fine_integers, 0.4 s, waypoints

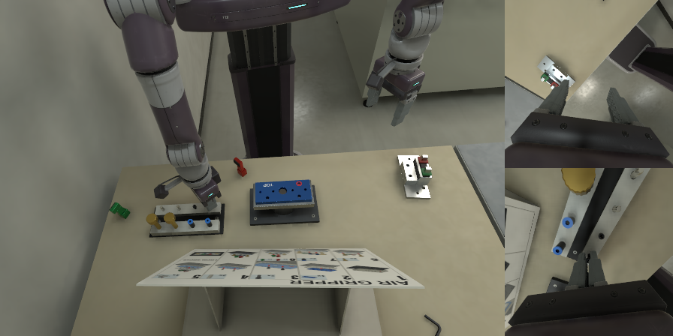R 441 -214 44, 0 0 -100, -86 -51 0, 8. L 344 248 191, 1 0 -100, -92 -39 -1, 72. Base. Camera 837 -75 719, -59 -2 -81, 11 99 -10
44076,-21391,4351,27247,-15592,-12,831,34353,24774,19085,-26208,17269,-120,7178,0,0,0

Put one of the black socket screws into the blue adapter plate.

44142,-19918,9455,28008,-14203,30,0,34331,24792,19089,-26209,17270,-124,7178,-1,-4,5
